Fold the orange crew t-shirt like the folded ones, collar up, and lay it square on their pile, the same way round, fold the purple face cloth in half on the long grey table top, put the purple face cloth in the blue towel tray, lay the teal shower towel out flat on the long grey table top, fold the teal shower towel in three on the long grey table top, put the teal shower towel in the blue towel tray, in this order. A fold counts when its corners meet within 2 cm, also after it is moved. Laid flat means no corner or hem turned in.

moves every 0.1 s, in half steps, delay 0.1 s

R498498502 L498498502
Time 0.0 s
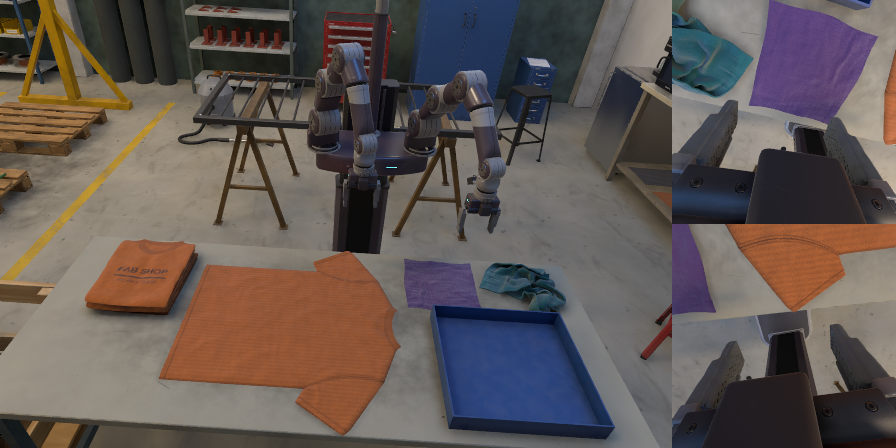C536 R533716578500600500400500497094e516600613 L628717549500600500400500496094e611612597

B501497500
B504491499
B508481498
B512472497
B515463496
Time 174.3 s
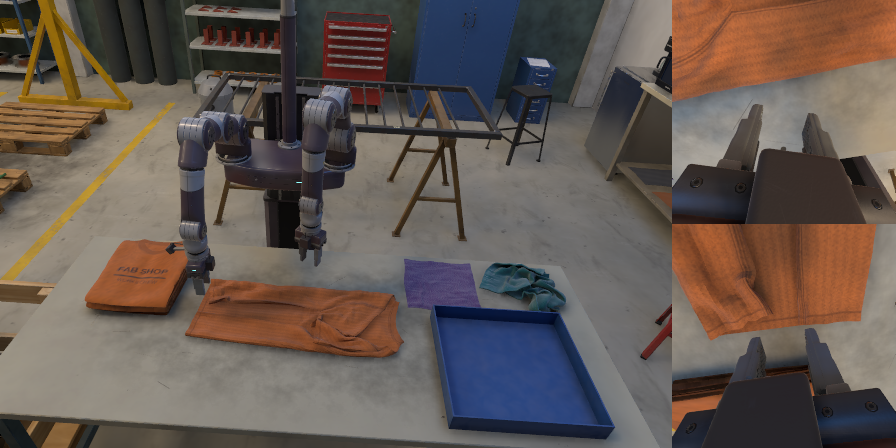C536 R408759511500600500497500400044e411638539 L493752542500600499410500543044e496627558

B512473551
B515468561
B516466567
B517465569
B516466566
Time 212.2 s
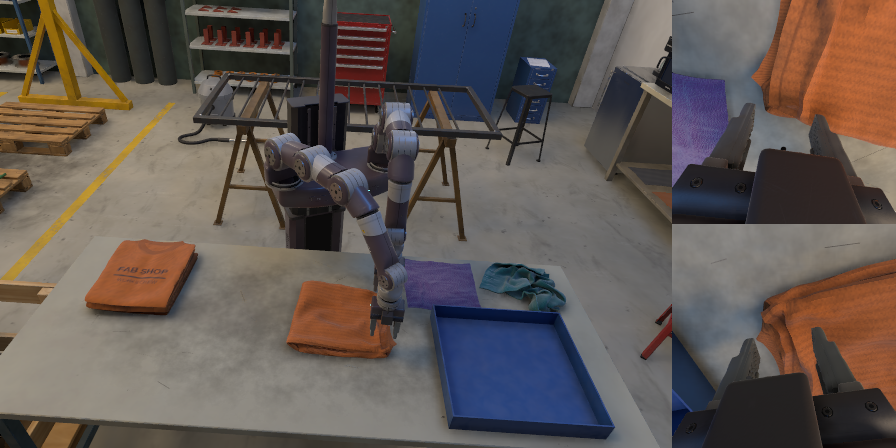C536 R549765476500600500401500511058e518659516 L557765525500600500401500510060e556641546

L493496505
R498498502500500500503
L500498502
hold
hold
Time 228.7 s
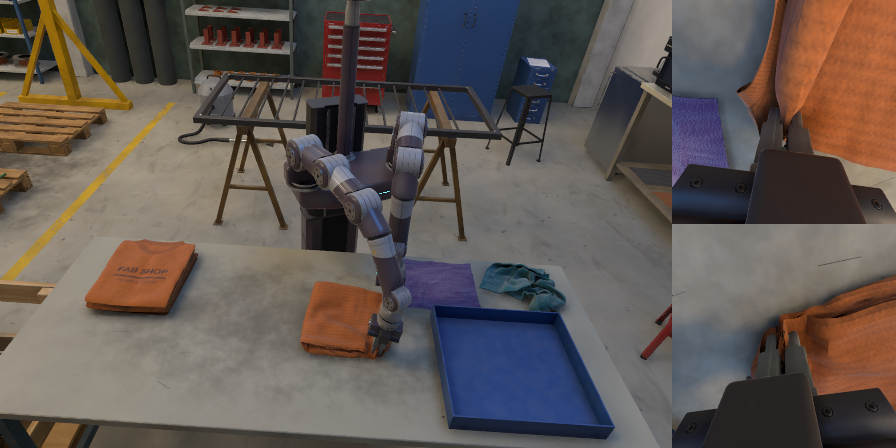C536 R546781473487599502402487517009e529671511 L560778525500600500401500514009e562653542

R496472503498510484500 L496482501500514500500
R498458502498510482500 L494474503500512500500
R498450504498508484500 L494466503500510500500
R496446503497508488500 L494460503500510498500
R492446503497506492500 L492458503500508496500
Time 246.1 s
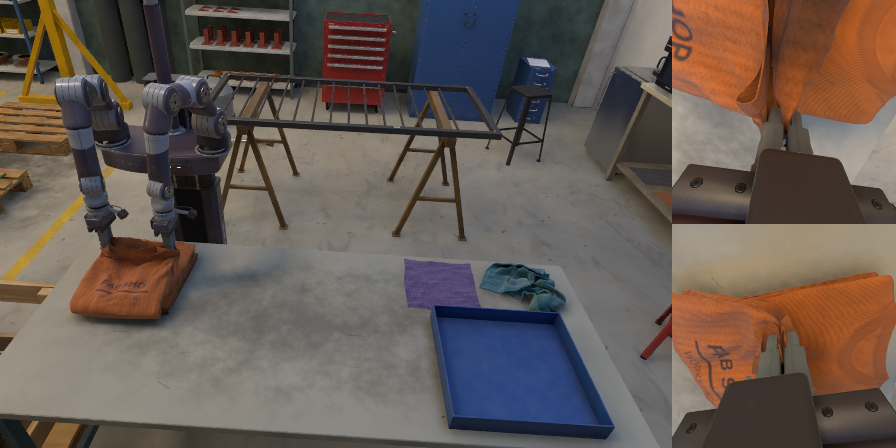C536 R320749549500600494504506600008e316624572 L373749547500600494504506600008e379625572

R501524538506500501500 L503522539506500501500
R501524538506500501500 L503524539506500501500
R502524536504500500500 L503526539
R502524534504500500500 L502524534504500499500
R503520529504500500500 L503518529504500499500
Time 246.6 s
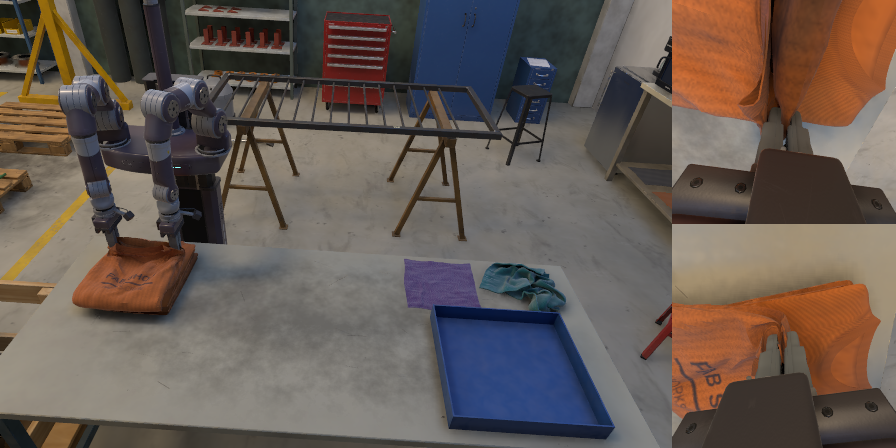C536 R320756558500600498504502600008e317629571 L374756556500600498504502600008e378630570

R501514522 L501512522
R500510516 L500508514
hold
hold
hold
hold
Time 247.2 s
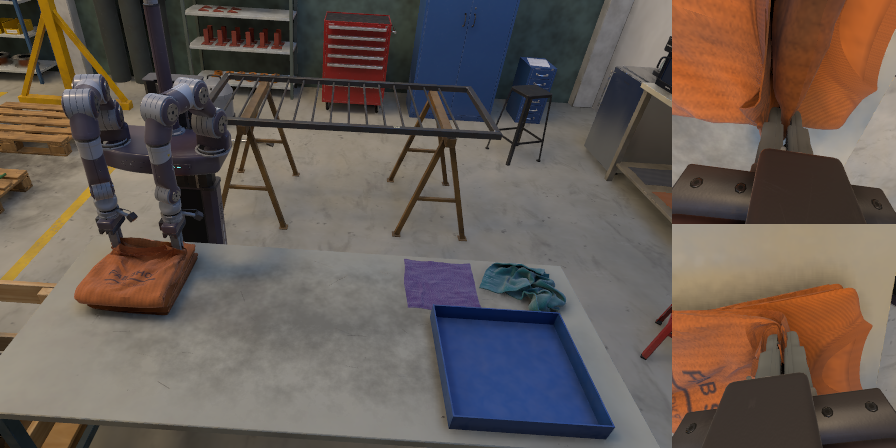C536 R320759562500600500504500600008e318632572 L374759560500600500504500600008e377633570

hold
hold
R499500506
hold
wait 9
R499502506 L501502506
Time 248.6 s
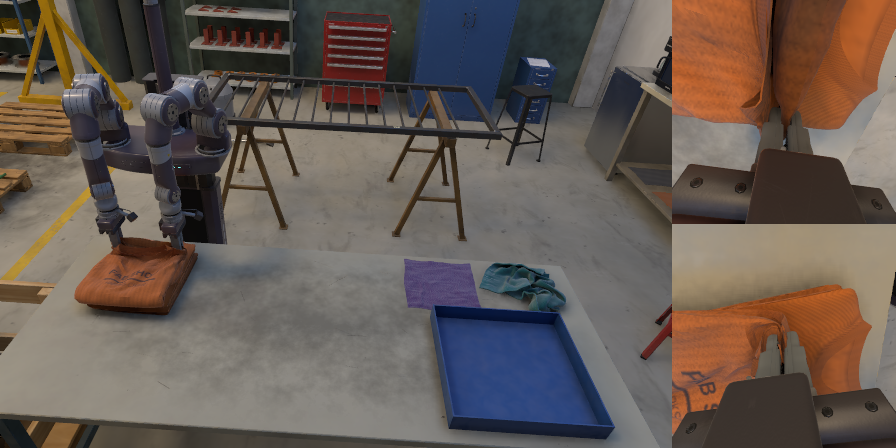C536 R320759562500600500504500600008e318632572 L374759560500600500504500600008e377633570

R501506510 L503506510502500500500e497508490
R502512516 L504512517e494510483
R504516521e501510504 L506518521e495516489
R506520521 L506520521
R506520521 L506520521
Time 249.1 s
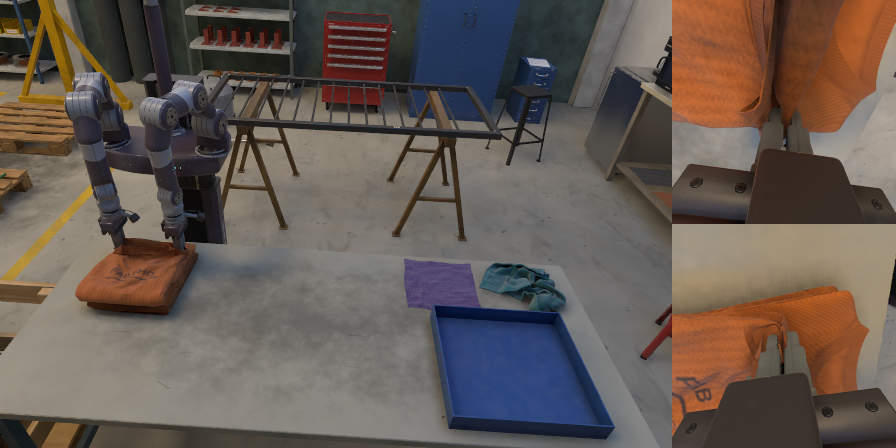C536 R321763566500600500504500600008e319636575 L375763563500600500503500600008e376636568

R502516516 L504514517
R501510512 L503510510
Le497506492
hold
L501500504
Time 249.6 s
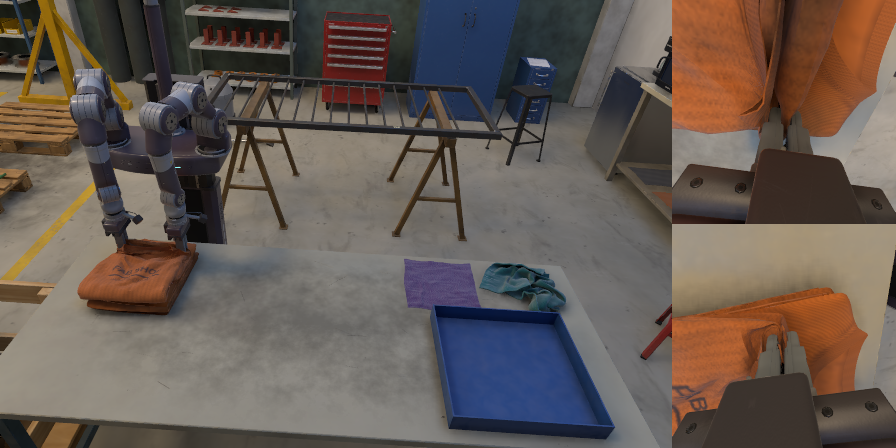C536 R322765568500600500504500600008e319639578 L375765565500600500504500600008e376638567

hold
hold
hold
hold
R500500504 L500500504500502500508
R501502508500500500518 L501500508500500500518
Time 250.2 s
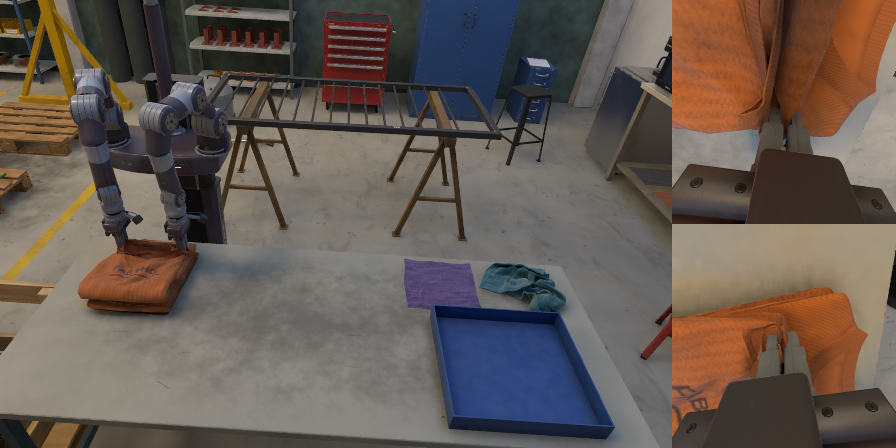C536 R322765568500600500504500600008e319639578 L375766565500600500504500600009e376639567

R502502518 L502500516
R501502526500500500514 L501502524500500500510
R500504534 L500502534
R501504542 L501502540500500500503
R501502544 L503502543
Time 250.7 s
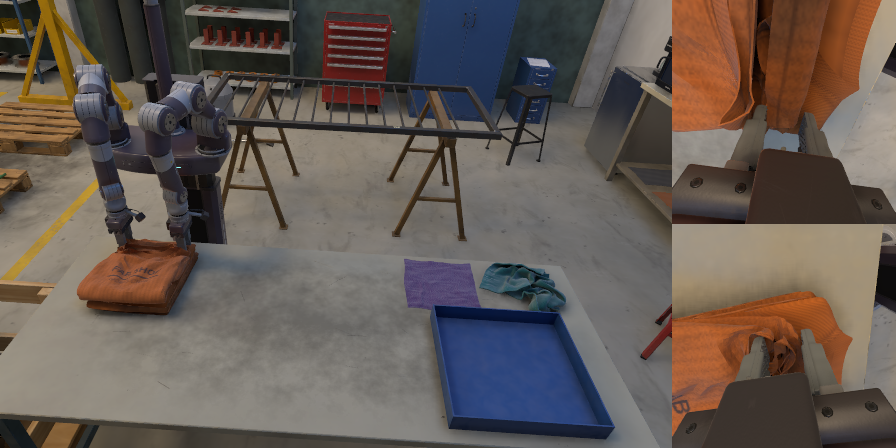C536 R322767575500600500504500600037e319640585 L376766573500600500504500600039e374640568

R501502544500500500504 L503502545
R503502545 L501500542
R503502545 L501500542
R501500542 L503500543
R501500544 L503500545
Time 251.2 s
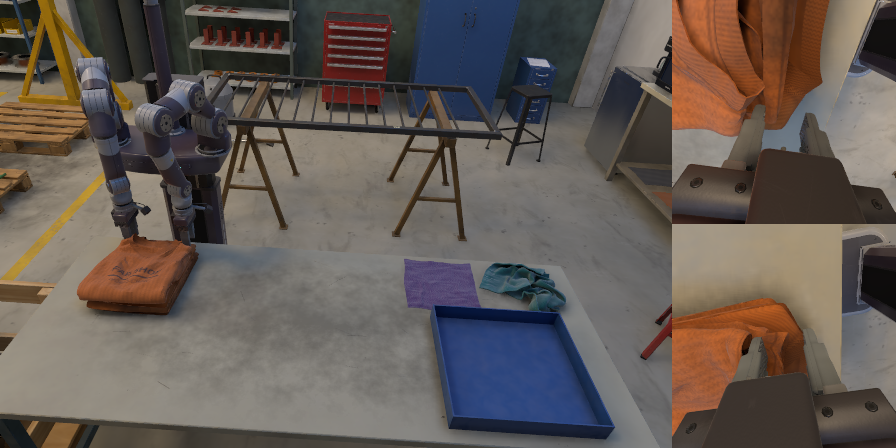C536 R322767585500600499504501600041e319640594 L376767583500600500504500600039e371641570

R503500545502500498500 L503500545
R503498543e514494504 L501498542
R502486534 L502484532
R499472522 L502470520
R499464506 L500464504
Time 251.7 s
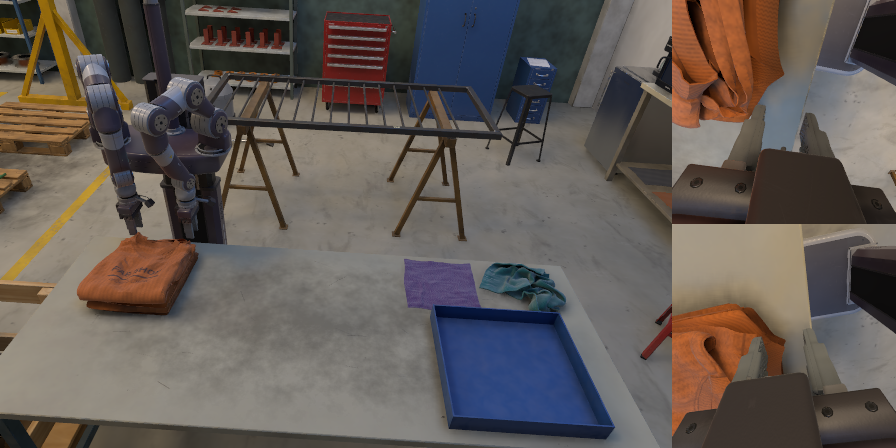C536 R323765595500600500504500600041e319639601 L377765593500600500504500600039e367642574

R499462492 L499462490
R500464480 L500464482
R499468476 L499468476
R499468474 L499470472
R499468472 L499470472
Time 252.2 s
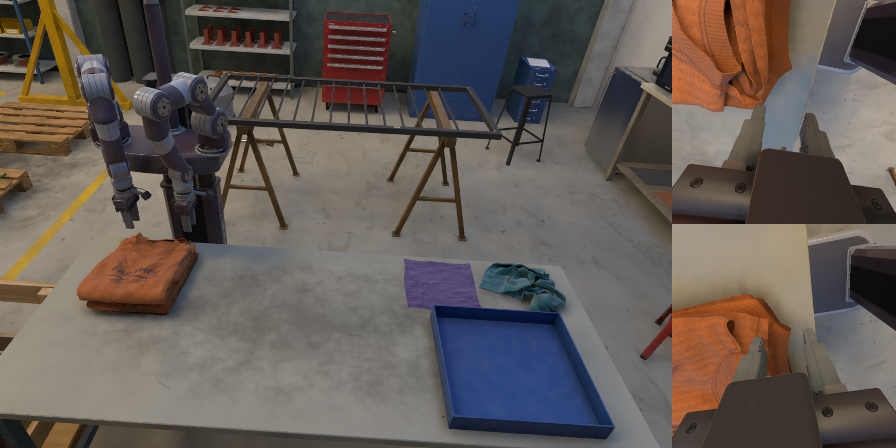C536 R323755590500600500504500600041e319628597 L376755588500600500504500600039e371629577

R499472476 L499472476
R500476480 L498476480
R500482486 L500482486
R499490492 L499490492
R500494496 L500496498
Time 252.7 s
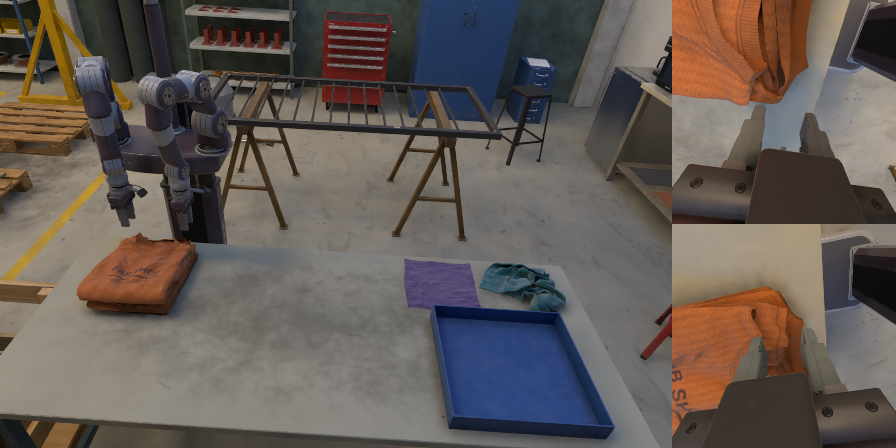C536 R322749585500600500504500600041e319623593 L376749583500600500504500600039e374623578

hold
L500498502
hold
hold
R500500502
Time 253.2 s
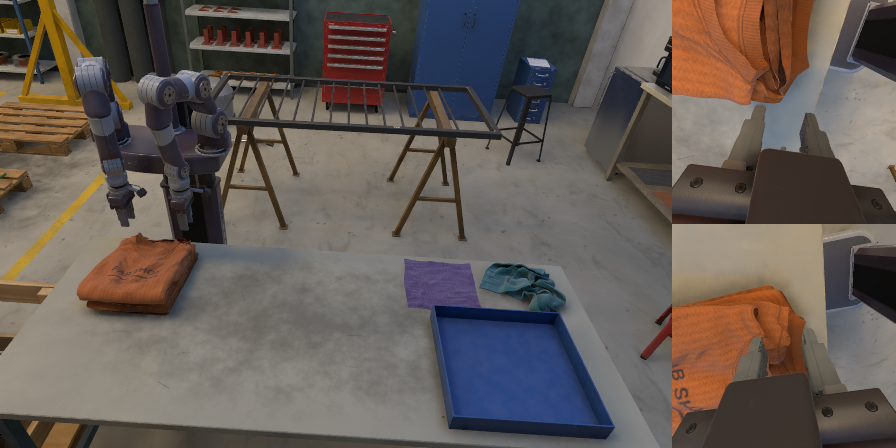C536 R322749585500600500504500600041e320622592 L376749583500600500504500600039e374622578

Re497502506
hold
hold
R500500498 L500500496
R499504494500500500496 L501504490500500500497
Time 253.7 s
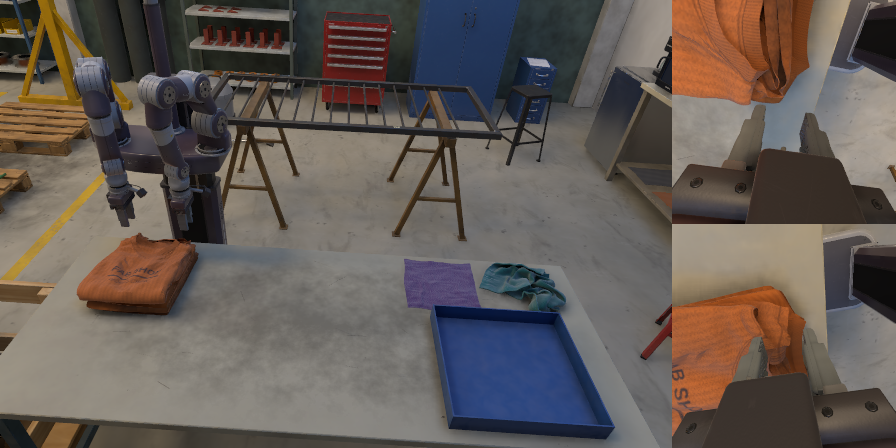C536 R322749585500600500504500600041e320622592 L376749582500600500504500600039e374622578

R498508484 L500508480
R497512473 L500512470
R496518469 L501516462
R496522467 L503520460
R497526471 L502524466
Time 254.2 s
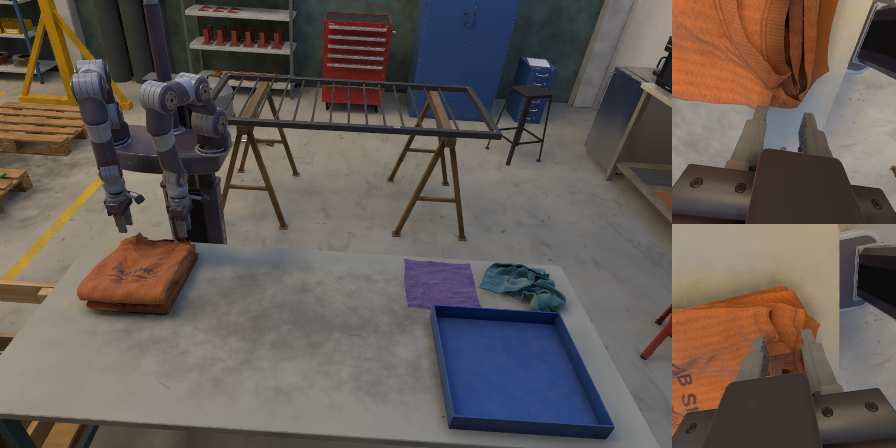C536 R322753578500600501504499600037e319625587 L376753575500600501504499600036e376625575

R496528481498500500497 L503526476498500500497
R497520490 L501520490
R498510498 L500512498
R500504502 L500506500
hold
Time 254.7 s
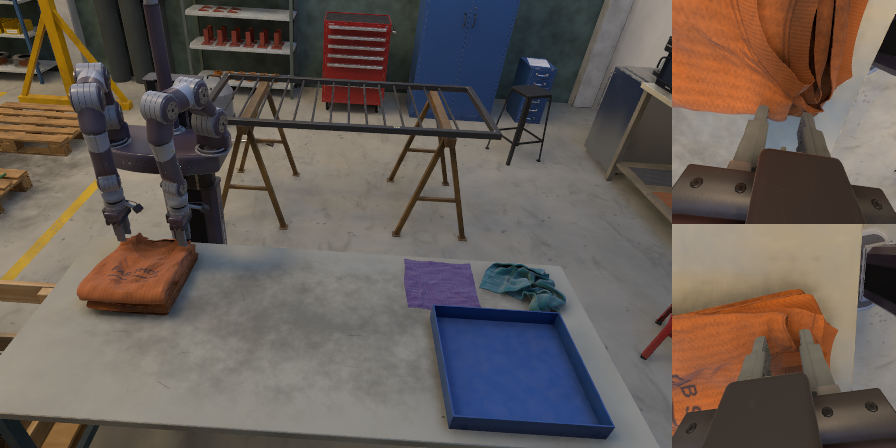C536 R321759574500600500504500600034e318632583 L377758570500600500504500600033e377631570

hold
hold
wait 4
R500498500
hold
hold
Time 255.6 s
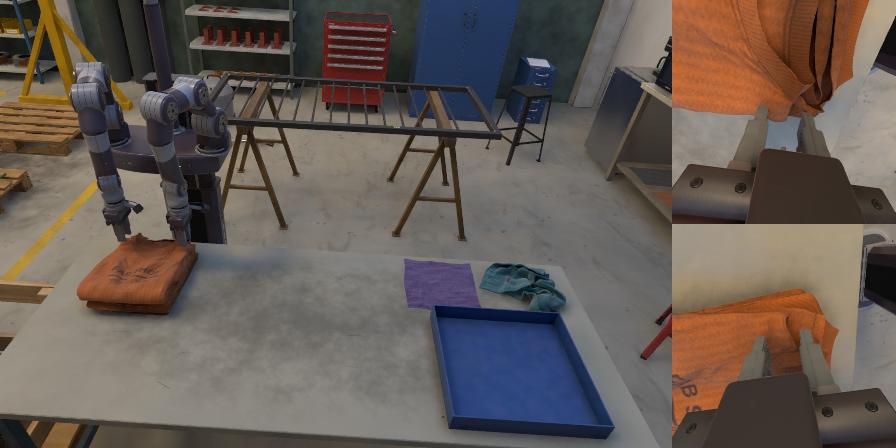C536 R321759574500600500504500600034e318632583 L377758570500600500504500600033e377631570

hold
R500502502 L500500502
R500506502 L500504502
R502514502 L500512502
R504520502 L500518502
R504520500 L500520502
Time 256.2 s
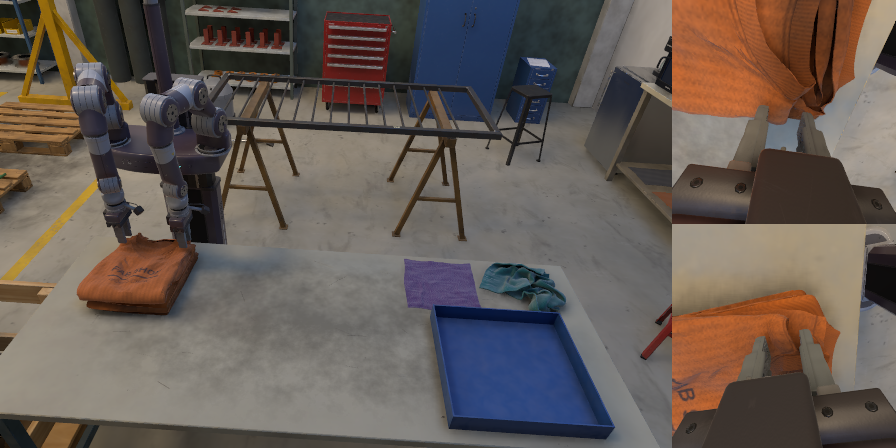C536 R321761574500600500504500600034e319634583 L377760570500600500504500600033e377633570

R502520502e506520485 L502520502
R502514502e506514483 L502514502
R502510502500500500500e505510489 L500508502
Re502504496
hold
